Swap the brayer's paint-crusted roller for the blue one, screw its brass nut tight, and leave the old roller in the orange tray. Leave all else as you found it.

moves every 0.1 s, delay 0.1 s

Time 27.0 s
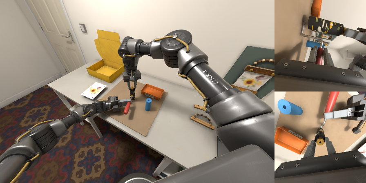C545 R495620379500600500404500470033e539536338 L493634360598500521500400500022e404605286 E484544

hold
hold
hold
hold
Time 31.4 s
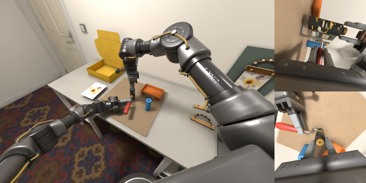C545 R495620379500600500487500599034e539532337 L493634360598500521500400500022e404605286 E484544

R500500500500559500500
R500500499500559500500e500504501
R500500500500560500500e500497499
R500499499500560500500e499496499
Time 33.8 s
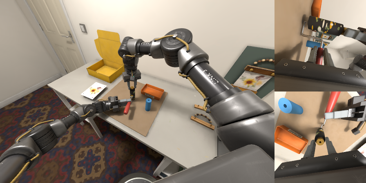C545 R495620379500600500405500468034e539535338 L493634360598500521500400500022e404605286 E484544

R501500500
R500500500
hold
hold
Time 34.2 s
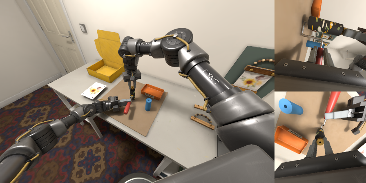C545 R495619379500600500405500468023e539535338 L493634360598500521500400500022e404605286 E484544

hold
R500500500500480500500
R500500500500460500500
R500500500500447500500
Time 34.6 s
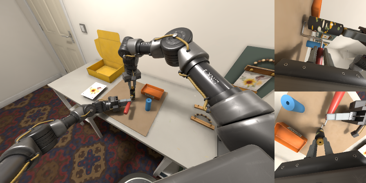C545 R495619379500600500412500452022e539535338 L493634360598500521500400500022e404605286 E484544

R500500500500443500500
R500500500501441500500
R500500500501440500500e499493498
R500500500500440500500e499498499
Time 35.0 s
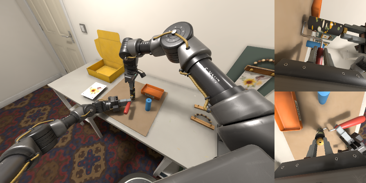C545 R495619379499600500473500404022e538531337 L493634360598500521500400500022e404605286 E484544

R500500500500441500500e500504501
R500500500501441500500
R501500500501440500500e500499500
R501500500501440500500e500501501
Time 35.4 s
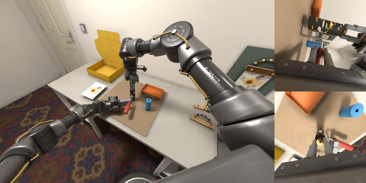C545 R495619379499600500553500415022e538530337 L493634360598500521500400500022e404605286 E484544

R500500501500440500500e499502500
R500500501500440500500e498499499
R500500500501439500500e499500500
R500500500501439500500e501502501
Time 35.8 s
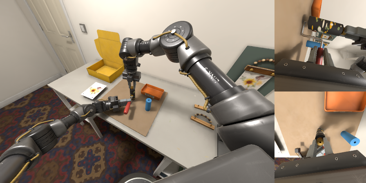C545 R495619379500600499598500481022e538530337 L493634360598500521500400500022e404605286 E484544

R500500501501440500500
R500500501501440500500e500497499
R500499500501440500500e501500500
R500500500501439500500e502502501
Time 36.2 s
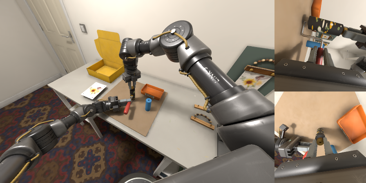C545 R495619379500600500580500560022e538530337 L493634360598500521500400500022e404605286 E484544

R500500501500439500500e501501500
R500499501500440500500e500498499
R500499500501440500500e501499500
R500499500501440500500e502499500
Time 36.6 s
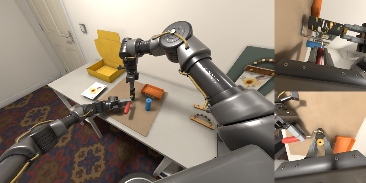C545 R495619379500600500508500600022e538530337 L493634360598500521500400500022e404605286 E484544

R500500500500442500500e501501500
R500499500500450500500
R500499500500462500511
R500500500500477500500
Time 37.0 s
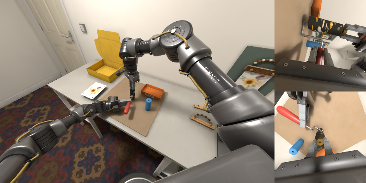C545 R495619379500600500439500579022e538530336 L493634360598500521500400500022e404605286 E484544

hold
hold
hold
hold
R500499500500521500500
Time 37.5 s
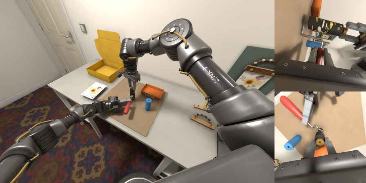C545 R495619379500600500429500570033e537529336 L493634360598500521500400500022e404605286 E484544

R500499500500542500500
R500500500500556500500
R500500499500559500500
R500500499500559500500
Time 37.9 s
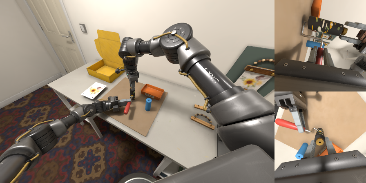C545 R495619379500600500478500598033e538532337 L493634360598500521500400500022e404605286 E484544

R500500500500560500500e502507502
R500500500500559500500e500503501
R500499500500560500500e500499500
R500500499500560500500e500499500
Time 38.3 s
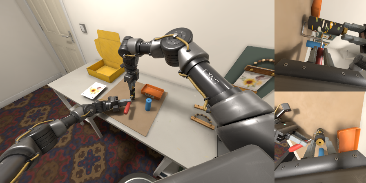C545 R495619379499600500557500582033e539535338 L493634360598500521500400500022e404605286 E484544

R501500499500560500500e500499500
R500500500500560500500e500500500
R500499500500560500500e499500500
R500500500500560500500e499500500
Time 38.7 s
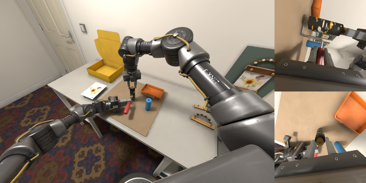C545 R495619379500600500599500513033e539535338 L493634360598500521500400500022e404605286 E484544

R500500499500560500500e499500500
R500499500500560500500e499501500
R500499500500561500500e499500500
R500500500500560500500e499500500
